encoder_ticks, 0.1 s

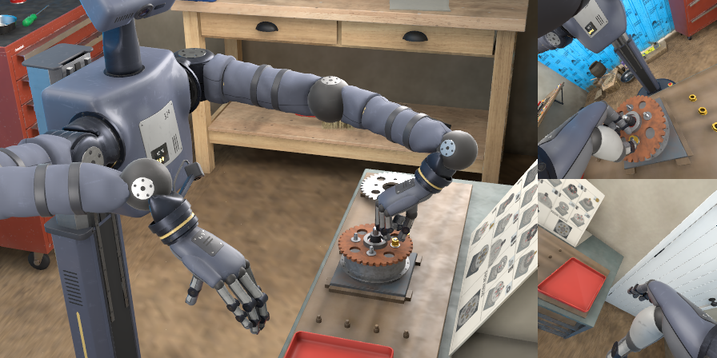R joints 5 107 4 118 -90 58 -146, 467 -396 1106, 0 0 -100, 100 0 0, 96, tips 15 -12 123, 21 106 124, 4 106 125, -13 107 122, -28 104 102. L joints 88 2 -94 27 120 -113 -130, 585 83 974, 0 0 -100, 94 34 0, 3, tips 15 -34 125, 15 -61 126, 7 -43 74, -10 -40 66, -21 -39 59. Torso joints 693. Base. Camera 939 -1207 1826, -38 79 -48, 91 42 -4
2104,3268,2097,3391,1025,2706,382,96,15,-12,123,21,106,124,4,106,125,-13,107,122,-28,104,102,3055,2071,982,2353,3415,765,567,3,15,-34,125,15,-61,126,7,-43,74,-10,-40,66,-21,-39,59,693,0,0,2048

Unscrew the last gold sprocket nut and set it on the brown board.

2097,3276,2109,3388,1036,2708,380,96,15,-12,123,21,106,124,4,106,125,-13,107,122,-28,104,102,3070,2133,944,2444,3495,851,688,0,15,-34,124,16,-54,125,7,-43,74,-10,-40,66,-22,-39,59,688,0,0,2048
